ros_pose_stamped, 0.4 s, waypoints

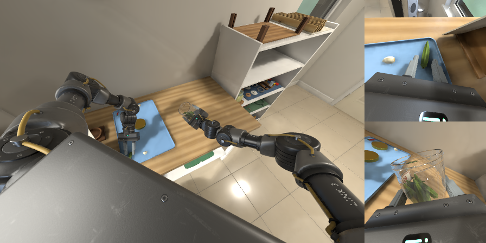R 582 209 148, 51 80 -31, 79 -30 53, 82. L 236 436 27, -68 -35 -64, -46 89 1, 34. Base. Head 26 53. Camera 118 33 720, 54 26 -80, 43 -90 0
right_pose: {position: {x: 0.5821, y: 0.2093, z: 0.1478}, orientation: {x: -0.564, y: -0.580, z: -0.575, w: 0.121}}
right_gripper: {position: 0.0816}
left_pose: {position: {x: 0.2360, y: 0.4362, z: 0.0268}, orientation: {x: 0.217, y: -0.879, z: 0.097, w: 0.413}}
left_gripper: {position: 0.0345}
base: {forward: 0.0000, left: 0.0000, turn_left: 0.000}
head: {pan: 0.449, tilt: 0.933}

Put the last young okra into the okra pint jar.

right_pose: {position: {x: 0.5815, y: 0.2093, z: 0.1488}, orientation: {x: -0.563, y: -0.580, z: -0.576, w: 0.121}}
right_gripper: {position: 0.0701}
left_pose: {position: {x: 0.2344, y: 0.4356, z: 0.0206}, orientation: {x: 0.217, y: -0.879, z: 0.098, w: 0.413}}
left_gripper: {position: 0.0125}
